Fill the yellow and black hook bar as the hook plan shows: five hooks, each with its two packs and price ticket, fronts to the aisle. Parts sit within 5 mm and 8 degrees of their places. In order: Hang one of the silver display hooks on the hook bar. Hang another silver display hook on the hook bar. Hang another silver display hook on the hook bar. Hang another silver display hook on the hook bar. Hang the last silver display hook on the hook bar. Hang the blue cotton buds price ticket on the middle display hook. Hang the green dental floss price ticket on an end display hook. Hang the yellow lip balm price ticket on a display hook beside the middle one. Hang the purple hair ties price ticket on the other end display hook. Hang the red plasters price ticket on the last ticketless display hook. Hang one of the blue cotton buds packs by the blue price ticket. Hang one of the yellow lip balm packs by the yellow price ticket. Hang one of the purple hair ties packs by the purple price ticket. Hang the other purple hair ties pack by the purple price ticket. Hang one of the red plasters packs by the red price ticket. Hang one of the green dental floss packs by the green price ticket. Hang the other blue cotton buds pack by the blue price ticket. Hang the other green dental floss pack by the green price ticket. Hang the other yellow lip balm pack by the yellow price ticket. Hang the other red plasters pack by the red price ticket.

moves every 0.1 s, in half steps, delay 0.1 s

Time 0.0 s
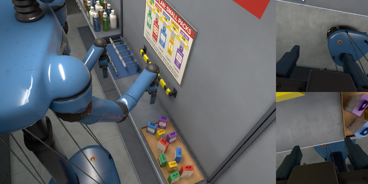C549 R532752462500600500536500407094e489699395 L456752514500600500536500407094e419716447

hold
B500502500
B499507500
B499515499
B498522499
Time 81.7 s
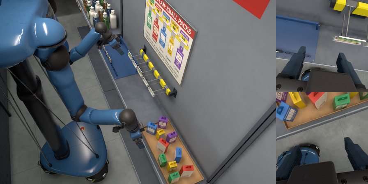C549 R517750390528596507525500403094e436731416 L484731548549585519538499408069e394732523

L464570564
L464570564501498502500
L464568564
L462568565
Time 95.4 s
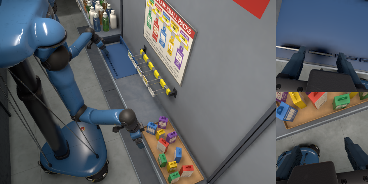C549 R517750390528596507525500403094e436731416 L450785614546587519539500408069e391732529

L503528503
L501520502
L500512500
hold
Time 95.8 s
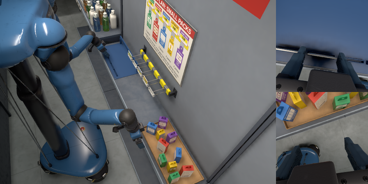C549 R517750390528596507525500403094e436731416 L450792614546587519539500408069e391731530

hold
L500500500500500500481
hold
hold
hold
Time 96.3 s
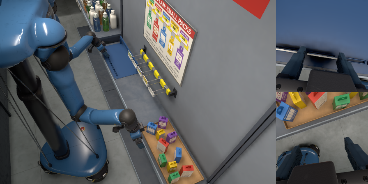C549 R517750390528596507525500403094e436731416 L450793614546587519539500408069e391731530

hold
hold
L500498500
L500490500
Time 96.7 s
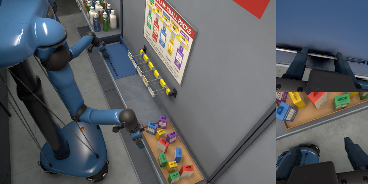C549 R517750390528596507525500403094e436731416 L450793614546587519539500408059e391731530

L501480497
L506468487
L513458473
L525456449
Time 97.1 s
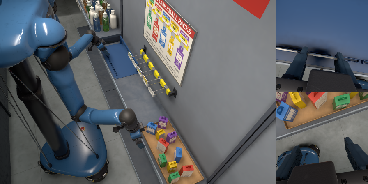C549 R517750390528596507525500403094e436731416 L451787612546587519539500408059e391732529

L536460425499500498500
L543460414
L544462411497500499500
L544462411497500497500
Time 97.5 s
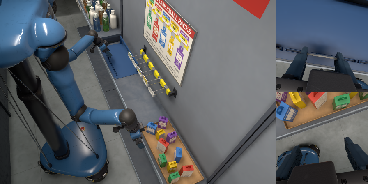C549 R517750390528596507525500403094e436731416 L459778596546587520539500408059e387732520

L544462411
L544462411
L544464411497502499500
L544464411
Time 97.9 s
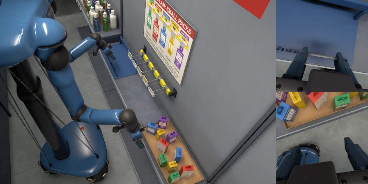C549 R517750390528596507525500403094e436731416 L468769576547586519540499408059e380731515

L546462410497500497500
L546462410
L544462411497502499500
L546462412497502499500
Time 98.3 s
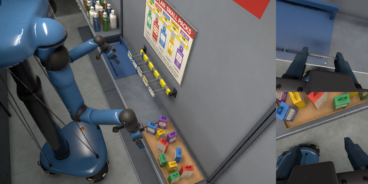C549 R517750390528596507525500403094e436731416 L478761556548586518540497408059e377731517

L546462412
L546462410497500499500
L546462410
L546462410497502499500
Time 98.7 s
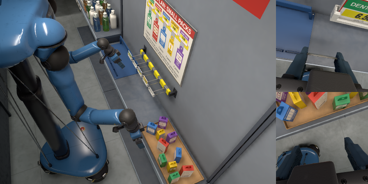C549 R517750390528596507525500403094e436731416 L487753536549586517540496408059e383732522

L544462411497502497500
L544462411
L544462411497500499500
L544462411
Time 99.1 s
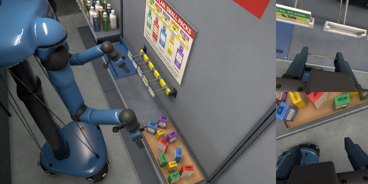C549 R517750390528596507525500403094e436731416 L497744516550585516539494408059e396731521

L544462411497502499500
L544462411
L544462411497500499500
L544462411
